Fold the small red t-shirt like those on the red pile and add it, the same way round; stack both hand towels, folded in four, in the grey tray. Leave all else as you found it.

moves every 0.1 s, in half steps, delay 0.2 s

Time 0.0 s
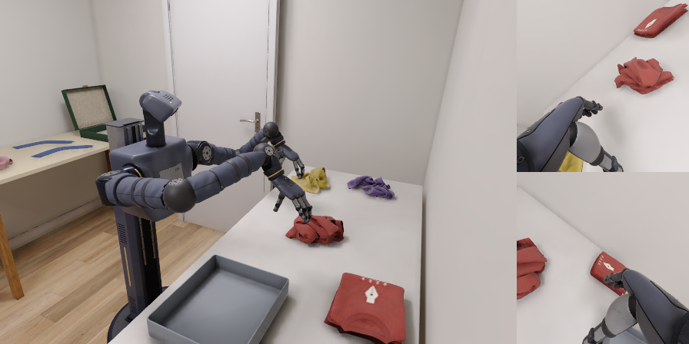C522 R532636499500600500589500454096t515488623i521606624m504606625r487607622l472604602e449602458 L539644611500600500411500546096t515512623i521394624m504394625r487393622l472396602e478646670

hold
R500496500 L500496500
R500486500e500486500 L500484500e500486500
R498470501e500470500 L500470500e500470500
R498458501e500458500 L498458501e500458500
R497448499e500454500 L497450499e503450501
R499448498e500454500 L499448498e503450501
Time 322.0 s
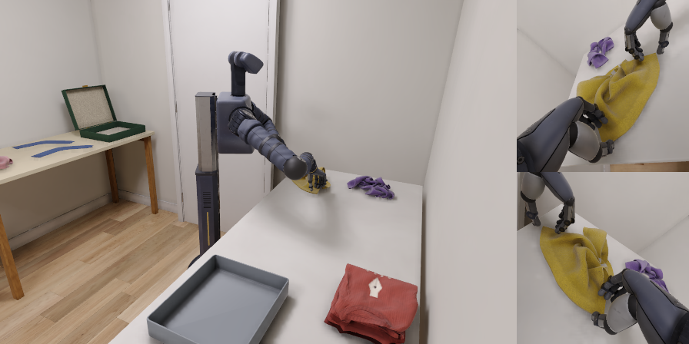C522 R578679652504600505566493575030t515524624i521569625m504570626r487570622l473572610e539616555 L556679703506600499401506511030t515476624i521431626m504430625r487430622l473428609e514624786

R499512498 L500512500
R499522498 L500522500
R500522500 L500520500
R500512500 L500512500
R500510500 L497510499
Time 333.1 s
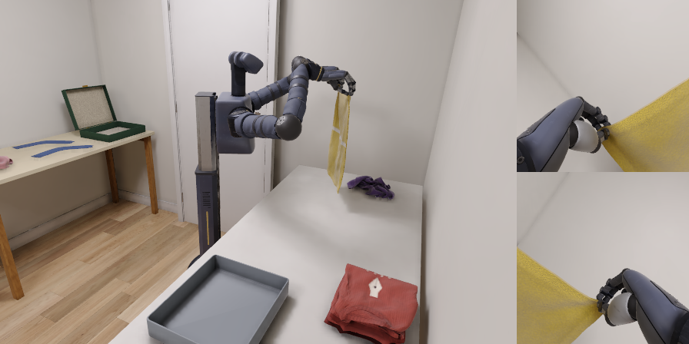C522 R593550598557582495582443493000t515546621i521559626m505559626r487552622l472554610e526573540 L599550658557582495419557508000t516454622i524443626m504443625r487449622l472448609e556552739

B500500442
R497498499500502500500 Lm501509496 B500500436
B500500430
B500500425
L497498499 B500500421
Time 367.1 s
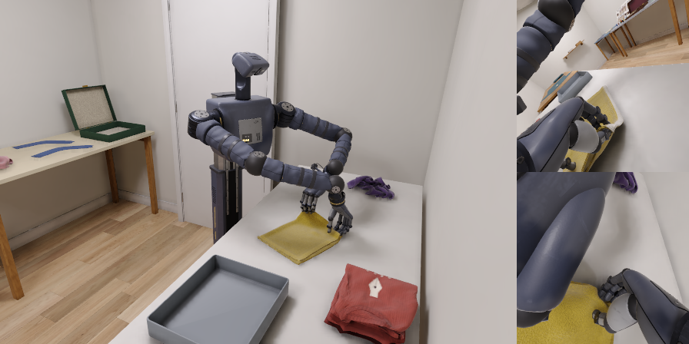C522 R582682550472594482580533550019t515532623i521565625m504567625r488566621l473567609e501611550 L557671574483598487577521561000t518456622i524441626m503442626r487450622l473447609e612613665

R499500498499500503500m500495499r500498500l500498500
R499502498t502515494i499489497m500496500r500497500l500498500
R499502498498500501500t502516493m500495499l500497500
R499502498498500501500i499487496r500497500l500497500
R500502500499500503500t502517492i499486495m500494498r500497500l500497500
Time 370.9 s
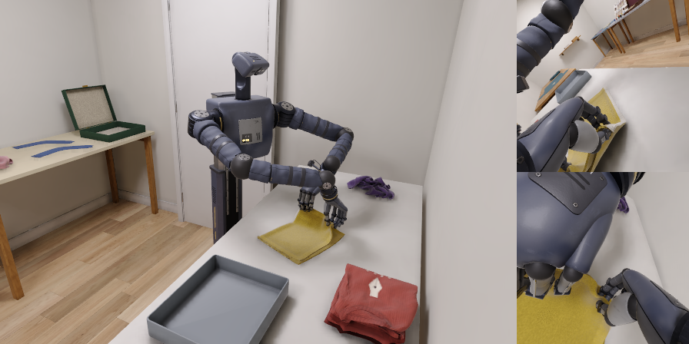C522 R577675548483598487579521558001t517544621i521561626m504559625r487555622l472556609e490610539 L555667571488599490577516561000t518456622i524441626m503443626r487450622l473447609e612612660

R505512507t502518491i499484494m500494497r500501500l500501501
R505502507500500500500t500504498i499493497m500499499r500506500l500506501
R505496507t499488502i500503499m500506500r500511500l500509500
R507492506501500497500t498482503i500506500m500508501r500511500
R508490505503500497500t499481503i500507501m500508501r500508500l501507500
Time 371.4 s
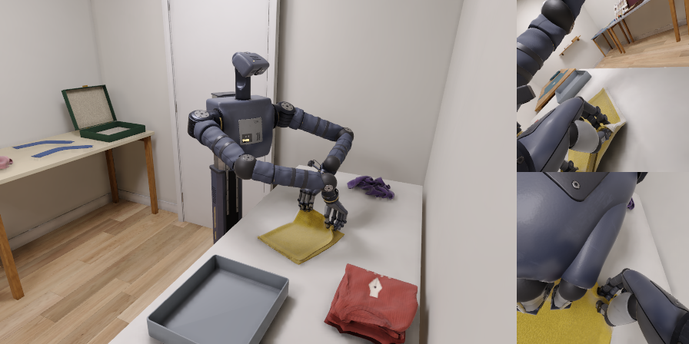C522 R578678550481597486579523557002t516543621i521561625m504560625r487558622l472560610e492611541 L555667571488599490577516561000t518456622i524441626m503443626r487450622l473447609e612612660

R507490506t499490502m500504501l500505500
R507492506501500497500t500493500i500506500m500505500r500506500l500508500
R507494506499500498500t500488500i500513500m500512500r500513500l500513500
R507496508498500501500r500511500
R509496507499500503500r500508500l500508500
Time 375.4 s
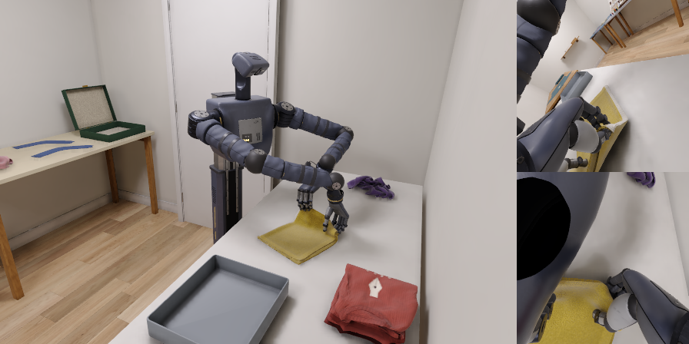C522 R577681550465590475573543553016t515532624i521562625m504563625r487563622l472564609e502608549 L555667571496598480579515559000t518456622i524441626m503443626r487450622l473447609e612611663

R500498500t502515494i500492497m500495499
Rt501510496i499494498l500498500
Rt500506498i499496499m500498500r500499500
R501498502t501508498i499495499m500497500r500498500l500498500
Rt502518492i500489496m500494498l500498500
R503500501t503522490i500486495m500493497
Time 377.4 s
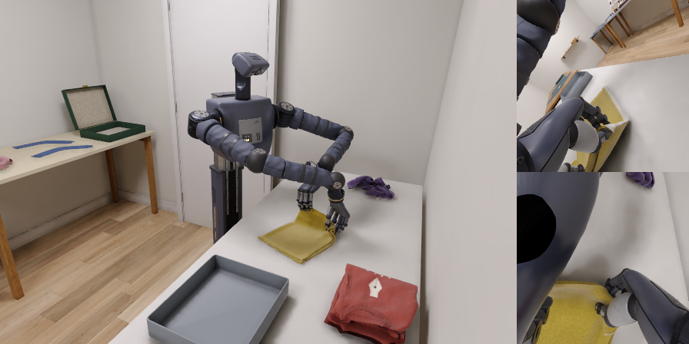C522 R578680550465590475573543553002t516541622i521558625m504558625r487554622l472555609e501608549 L555667571496598480579515559000t518456622i524441626m503443626r487450622l473447609e612611663

R488460479510500487500m501492496 L491490493501500497500
R483456479511500485500r500499500 L488484492503500497500
R481454478513498484500 L487480488505500496500
R474452472513498484500 L482476486507500495500
R467454470512498482500 L476474482507498495500
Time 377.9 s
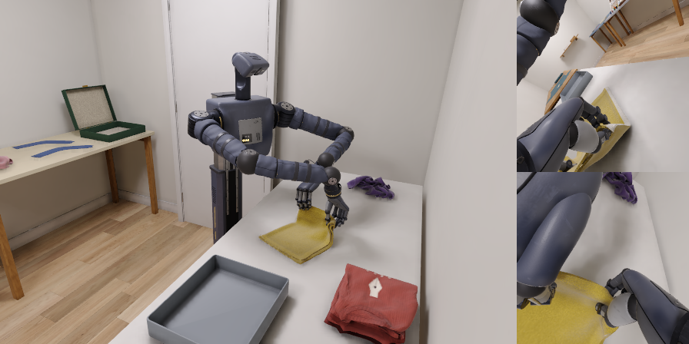C522 R576670546477596483577528557002t515541622i519558625m505558625r488553622l472554609e490605537 L553664570499598482579512560000t518456622i524441626m503443626r487450622l473447609e613610659

R462458468512498482500e434496457 L470474477509498495500
R457464465514498482500e429500461 L464476473509500495500
R453466462514498482500 L457476467510500494500
R451474463515498483500 L457478465511498496500t501477488
R468484474509498490500 L472486477507498497500
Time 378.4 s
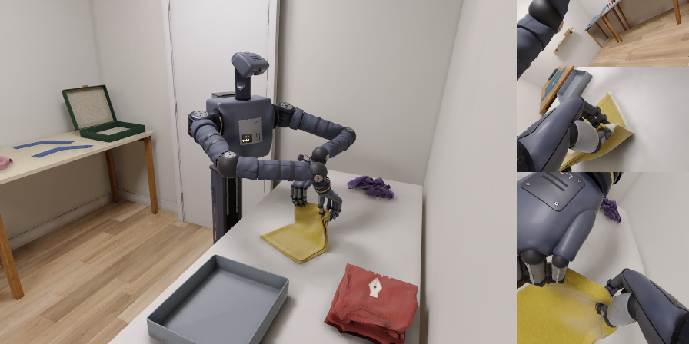C522 R567659538494600494579508561002t515541622i519558625m505558625r488553622l472554609e471606526 L545658564503599489579504561000t518456622i524441626m503443626r487450622l473447609e611609644

L489496494
hold
hold
R500500500
hold
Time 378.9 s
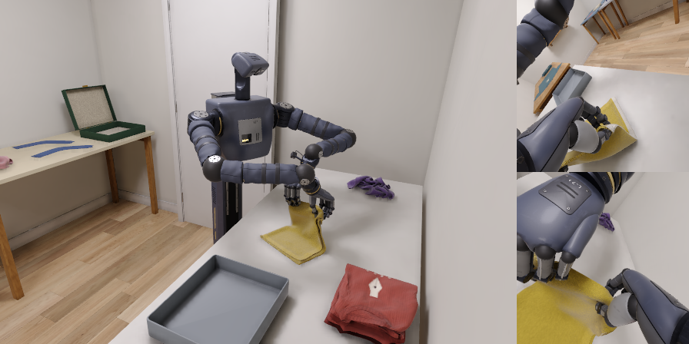C522 R562656534500600499579500562002t516541622i519559625m505558625r488553622l472554609e466607525 L541656561505600493578500562000t518456622i524441626m503443625r487450622l473447609e609608638

R496500495502500499500 L494500496
R490504491505498496500 L484502487506498498500e491494471
R483508483507498491500 L473504476510498498500e482492449
R475510475509498490500 L464506469512498498500
R473514474509496490500 L464506467512496498500
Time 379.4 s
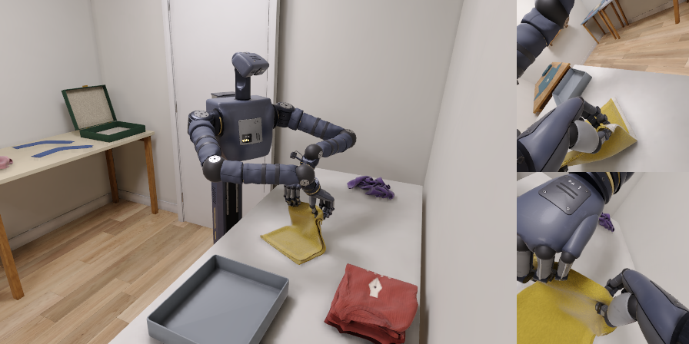C522 R560657532503600502578496563002t516541622i519559625m505558625r488553622l472554609e463609524 L538656558506600497578497563000t518456622i524441626m503443625r487450622l473447609e607607632

R475514475507496491500 L467508470512496498500
R476516477507498491500 L468512474512496498500
R473518474509500490500 L468516472509498495500
R470524473509500490500 L465520471508500493500
R467526470507500491500 L465526471505500492500
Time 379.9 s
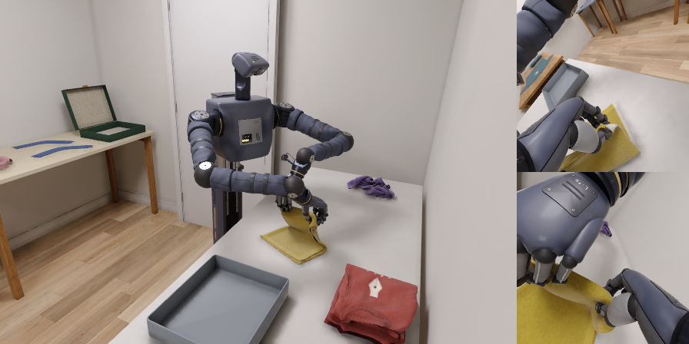C522 R554660526511599509576486564002t516542622i519559625m505558625r488553622l472554609e455615524 L530658551508599507576489564000t518456622i524441626m503443625r487450622l473447609e599608617

R469528471507500491500e475516503 L466530474505500492500
R472530477509500490500 L470532477506500493500
R477528479509500490500 L474532478506500493500
R479528480508500493500 L478532481505500492500
R481528484506500493500m500491497 L479532485505500492500
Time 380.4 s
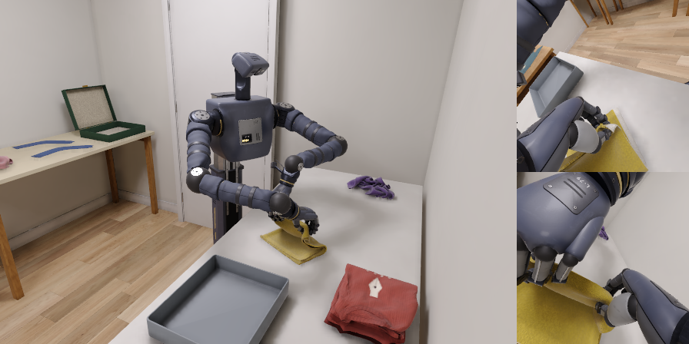C522 R546668519520596517574474562002t516542622i519559625m505558625r488553622l472554609e449620526 L521666544516598514575479563000t518456622i524441626m503443625r487450622l473447609e588610606

R484528487506500493500 L480532488504500494500
R485528489506500493500 L483532489505500496500
R489526489506500493500i501481493 L487532490504500494500
R491524493504500494500t503525488 L490528491504500494500
R496514495503500497500m500491496l501499500 L494518496
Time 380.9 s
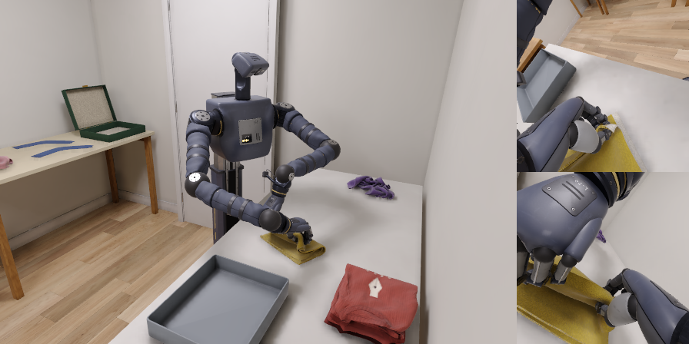C522 R541675516527594522572465561002t516542622i519559625m505558625r488553622l472554609e448625528 L517674540522596519573471562000t518456622i523441626m503443625r487450622l473447609e580613600

Rr500499500
hold
R501498502
hold
hold
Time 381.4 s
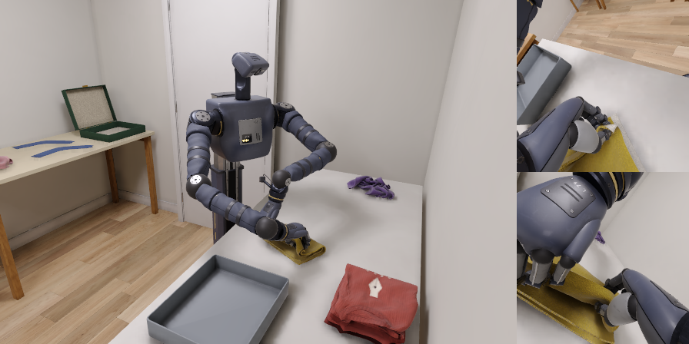C522 R541678515529593524571463560002t518542623i523559626m504558626r488552622l473553609e449627529 L516677539524595520572469562000t518456622i524442626m503443625r487450622l473447609e578614599

hold
R501502502 L500502500
R503504503 L500506500
R503506503 L501508502
R503506501 L501506502m501509496
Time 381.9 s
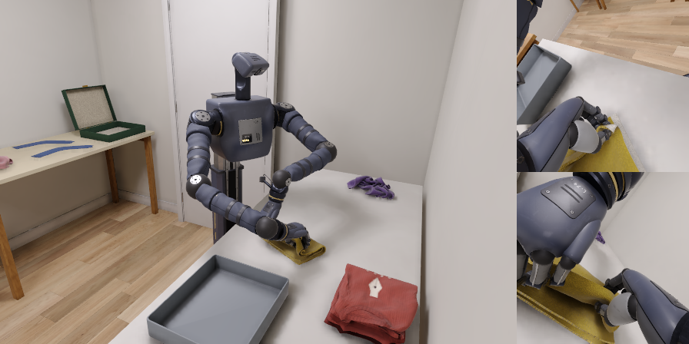C522 R541678515529593524571463560002t518542623i523559626m504558626r488552622l473553609e449627529 L516678539524595520572469562000t518456622i524442626m503443625r487450622l473447609e578614599

R500504500t500517493i497487495m500495497r500503500l499503500 L499504498t499485493i497513495m501505497r500496500l499497501
R497502497t498500499i498498498m500502499r500507500l500506500 L497502497t498502499i497502498m501497499r500493500l500493500
R494500496t498488501i498506499m500507499r500512500l500510500 L494502496t497514502i498494499m500492500r501489500l500488500
R494500496t498486502i499507499m500507500l500508500 L494500496t497516502i499493499m500492500r501492499l500492500
R494500496t498486502i500507500r500507500l500508500 L496500495t497515502i500493500m500493501r500491500l500492500
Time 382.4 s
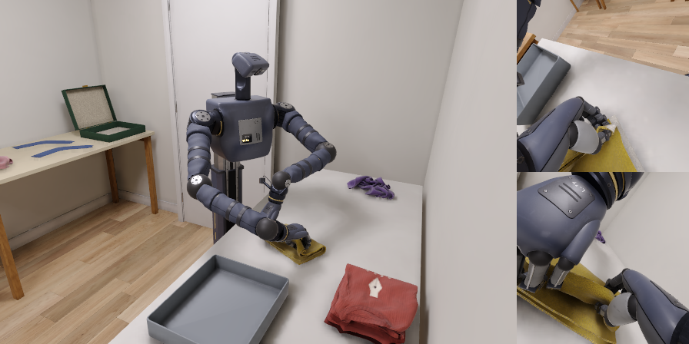C522 R541679515529593524571463560007t516539623i521560625m504561625r488559622l473559609e449627529 L515679539524595520572469562005t517460622i521440625m504440624r487443622l473440609e577614599

R494500496t499493501m500503501r500505500l500507500 L497498497t498511501l500495500
R494498496t500490500i500510500m500510500r500509500l500513500 L497498497t499516500i500491501m500491500r500487500l501489500
R493496494t500491500i500510500m500510500r500510500l500512500 L494498496498500501500t500509500r500490500l500490500
R493496494498500501500r500509500 L493498494t501503500
R494496496 L494498496499500503500t501498500
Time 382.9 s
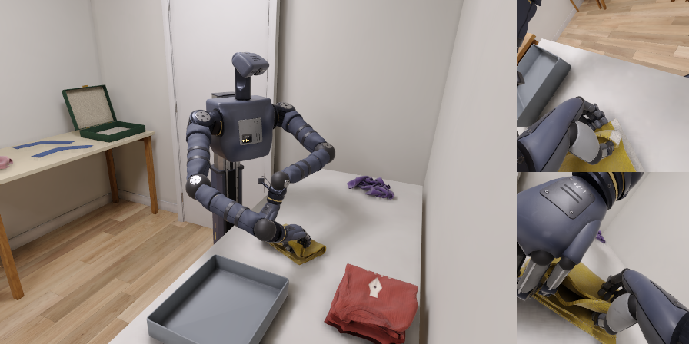C522 R539679513528593524571463560038t515521624i521573625m504573625r488572622l472576609e448627529 L514679538524595520572469562040t514483624i521428626m504428625r488427621l473426609e576614598

R494498496 L494498496e499494496
R493498494499500503500t500497500i500502500m500503500r500503500l500503500 L494498496t500502500i500496500m500496500r500496500l500496500
R487494488496500506500t500496500i500504500m500504500r500504500l500504500 L490496491497500503500t500503500
R481492484494500507500m500504500e489480489 L484494487495500504500
R478492481493500509500 L482492486495500504500
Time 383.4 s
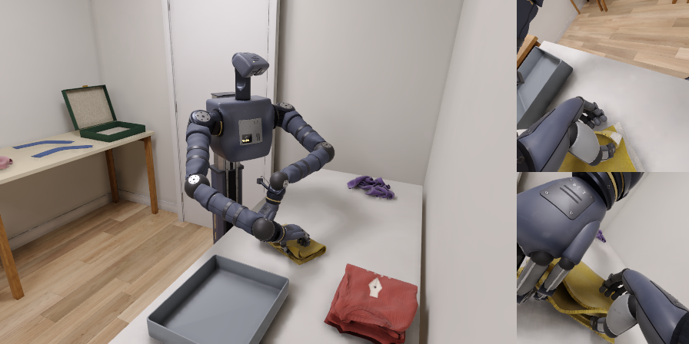C522 R537678511526594522572465560048t514516625i521578625m504578625r487579622l472581609e447626528 L512678536522596519573472562045t515483624i521423626m504423625r488422621l472420609e575614597

R478490483491500510500 L482488486496500506500l500499500
R479484485490500513500 L485480489493500509500
R484472487490500513500 L490472491491500510500
R487466490488500513500 L493466492491500510500
R488468492488500513500 L491468493491500510500
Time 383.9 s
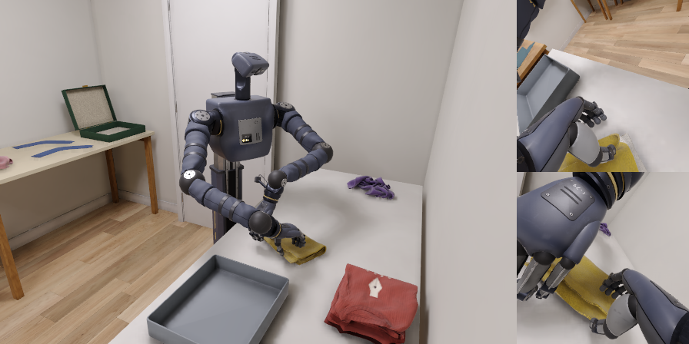C522 R531674506517597514575478563052t514514625i521580625m504580625r487581622l472582609e443620525 L507674532515598513575480563047t515484624i521422626m504422625r488422621l472419609e574614597

R492480495493500509500 L494480496
R497494497 L497492499499500503500
hold
hold
hold
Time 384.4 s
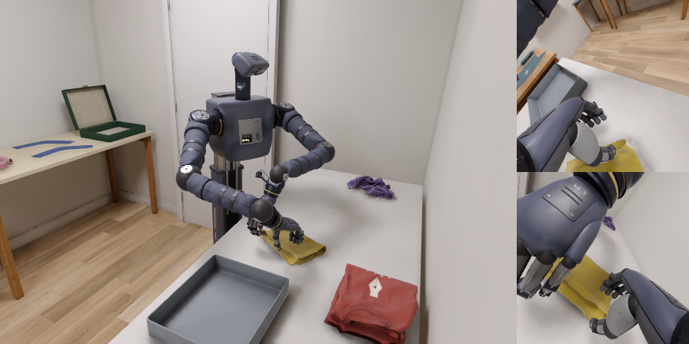C522 R529670505510599509576486564052t514514625i521580625m504581625r487581622l472582609e442616523 L506669531511599509575486564047t515484624i521422626m504422625r488422621l472419609e575613598

hold
R501498502 L501502502
hold
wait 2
R516478513496500506500t501504500i500499500m500499500r500498500l500498500 L516478513494500507500
R532458526490500513500t501508499i500496500m500498499 L534458527490500513500
